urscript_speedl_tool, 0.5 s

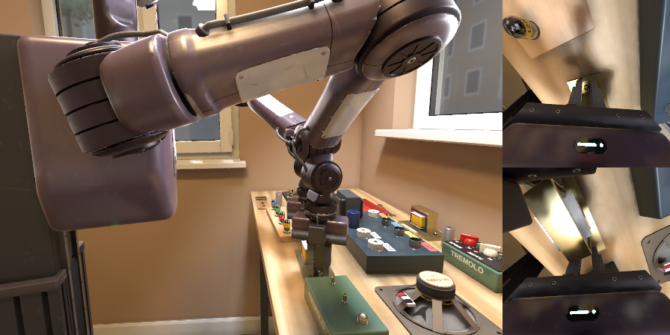R 141 312 553, 0 100 0, 92 0 -39, 19. L 147 313 676, 0 100 0, 92 0 -39, 15. Base. Camera 338, 0 15 99, 100 2 0

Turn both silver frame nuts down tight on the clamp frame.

speedl(in_tool([0.002, 0.010, 0.004, 0.00, 0.00, -1.72]), a=5) # right
rq_move(220) # right
speedl(in_tool([-0.003, -0.010, 0.003, 0.01, 0.00, -1.72]), a=5) # left
rq_move(220) # left
set_base([0.000, 0.000, 0.000])
